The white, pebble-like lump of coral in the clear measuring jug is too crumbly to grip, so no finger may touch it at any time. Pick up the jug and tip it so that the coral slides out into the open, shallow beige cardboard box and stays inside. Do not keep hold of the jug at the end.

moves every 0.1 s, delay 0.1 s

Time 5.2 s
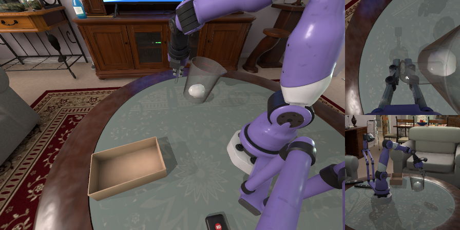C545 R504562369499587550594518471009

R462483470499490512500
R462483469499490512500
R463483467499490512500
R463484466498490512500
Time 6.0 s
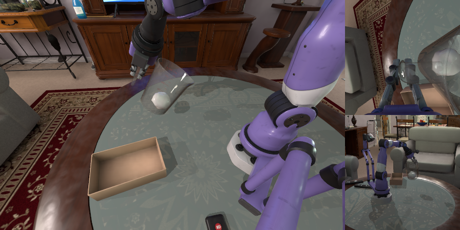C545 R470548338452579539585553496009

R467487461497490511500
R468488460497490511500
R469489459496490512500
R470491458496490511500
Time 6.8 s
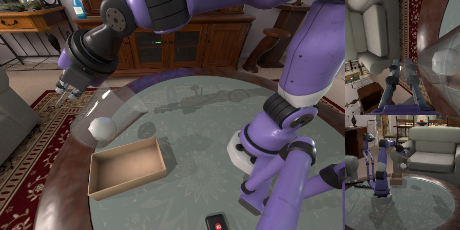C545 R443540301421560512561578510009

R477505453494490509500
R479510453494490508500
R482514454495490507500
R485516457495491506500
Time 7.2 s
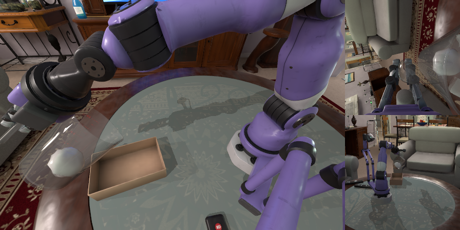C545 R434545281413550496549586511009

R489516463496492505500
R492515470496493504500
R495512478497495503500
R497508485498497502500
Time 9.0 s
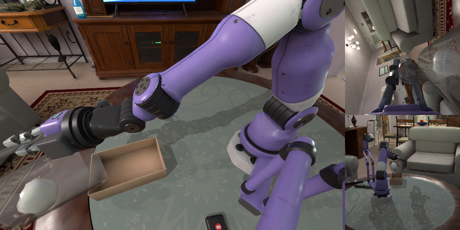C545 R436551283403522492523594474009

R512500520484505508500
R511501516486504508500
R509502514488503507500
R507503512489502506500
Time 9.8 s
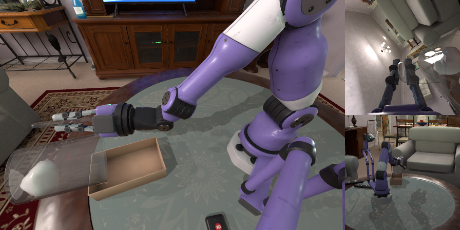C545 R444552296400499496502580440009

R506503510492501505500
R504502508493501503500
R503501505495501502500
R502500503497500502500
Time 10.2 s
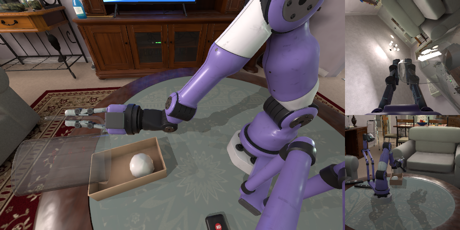C545 R447553299400493498496572431009

R500500501499500501500
hold
R500500500
R500499501
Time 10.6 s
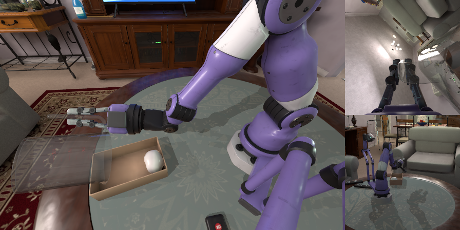C545 R447554300400492498495571430009

R501495505501501498500
R502490509502503494500
R503485515504505491500
R506483520506507489500
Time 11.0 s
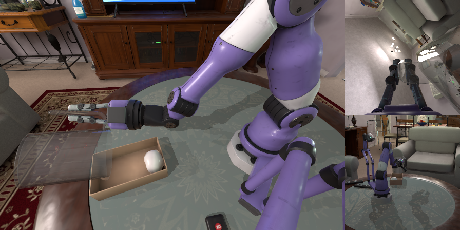C545 R448551303400498501498574432009

R509485523507507487500
R512488525507507487500
R513492525508506487500
R514496525508506486500
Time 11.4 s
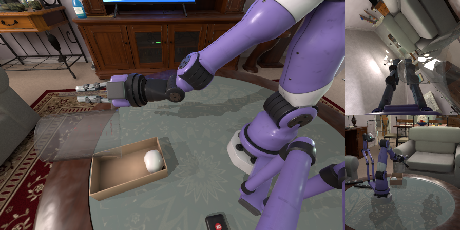C545 R452545313402517512507581441009

R515500525508506486500
R516502525508506486500
R518503526508505485500
R519504526508505485500
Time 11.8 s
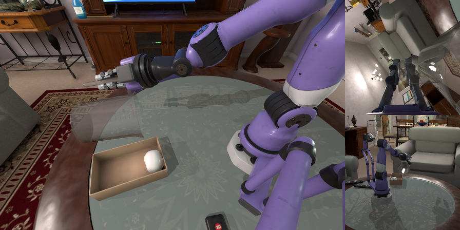C545 R459545324410536523521584451009

R520506526508505485500
R520507526507505485500
R521507526507504484500
R523507526507504484500
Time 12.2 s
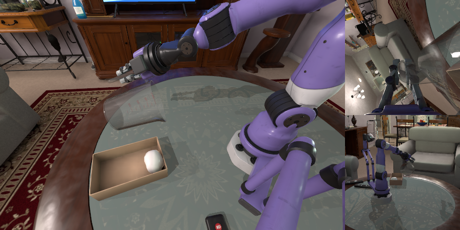C545 R467547334421551533536583458009

R524508526506504484500
R524508526506504484500
R525508526505504483500
R527508526504504483500
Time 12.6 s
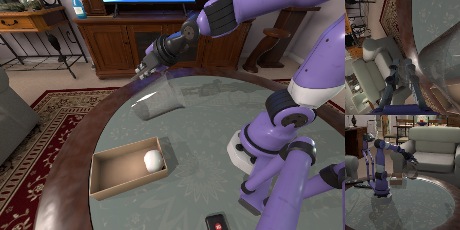C545 R479551347440567544556574464009

R528509526504504483500
R528510525504504483500
R528510525503504483500
R529510525502503482500
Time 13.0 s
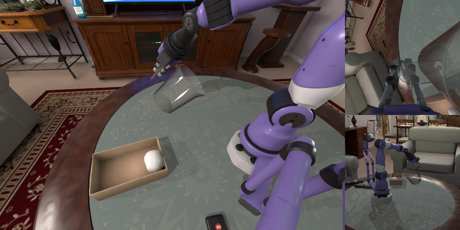C545 R492555358461577550572560464009

R530511524502503482500
R530512523501503482500
R530513523500503482500
R530515523499504482500
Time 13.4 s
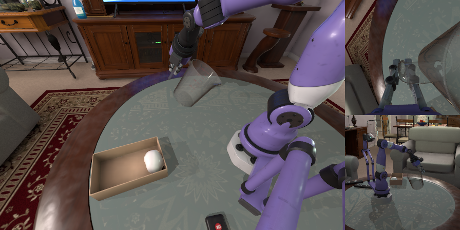C545 R505560368485584552584539462009

R529518522499504483500
R528519520498503484500
R525521518497503485500
R520523516497503486500
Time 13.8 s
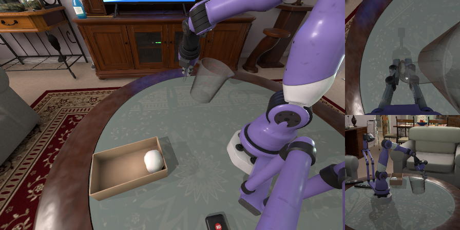C545 R517566377506586550588519457009

R515525513498502488500
R510525510498502491500
R506523508498502494500
R502520505498501496500
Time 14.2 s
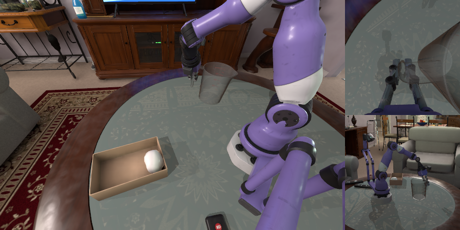C545 R524578383524586545588500453009

R500515503498501498500
R499510502
R499505501499500499500
hold
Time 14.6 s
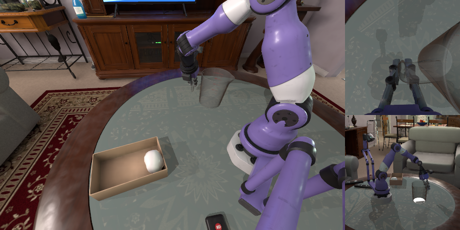C545 R524584384526586543588497452009

hold
R501500500500500500518
hold
hold
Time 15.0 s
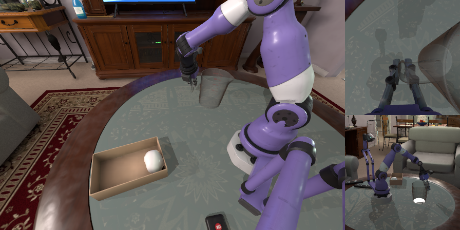C545 R524585384526586543588497452009

R500500500500500499500
hold
hold
R499498499
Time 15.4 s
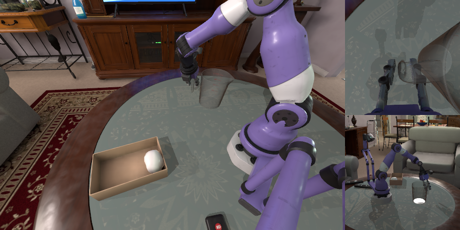C545 R524584384527586543588496452027

R497491495
R494483491
R491473487
R489464483
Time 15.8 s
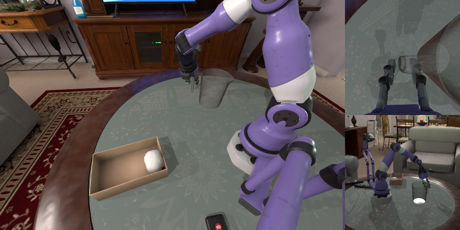C545 R522579381527586543588496452027

R488459480
R488457481
R489460483
R490467485500500500540
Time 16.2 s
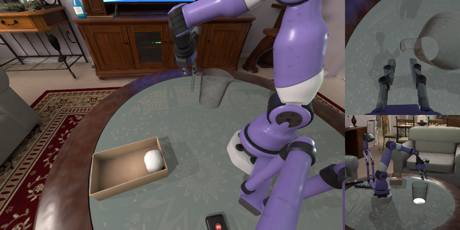C545 R517560373527586543588497452027

R493476489500500500540
R496485493500501500540
R498493497499501499540
R499498499500500499540
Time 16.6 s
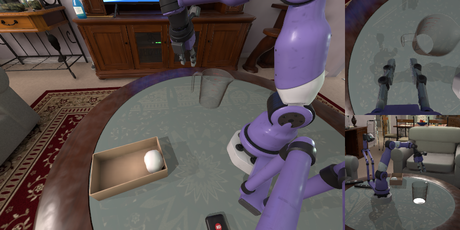C545 R514551369526586543588497452043

R500500500500500500528
hold
hold
hold
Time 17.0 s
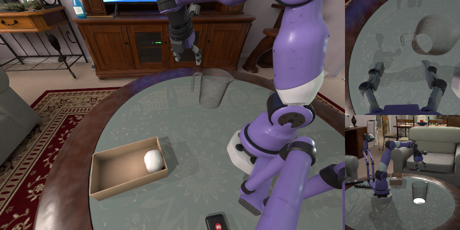C545 R514551369527586543587497452081

hold
hold
hold
hold
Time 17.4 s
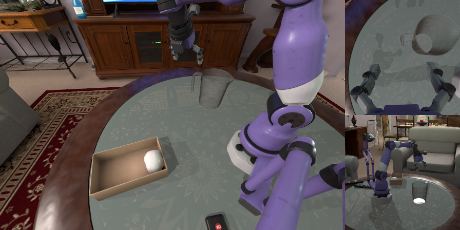C545 R514551369527586543587497452082

hold
hold
hold
hold
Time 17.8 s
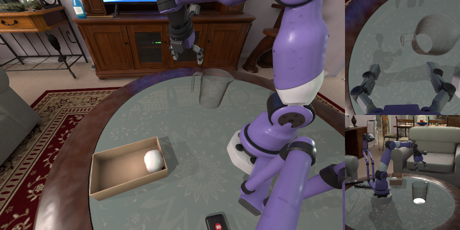C545 R514551369527586543587497452082

done
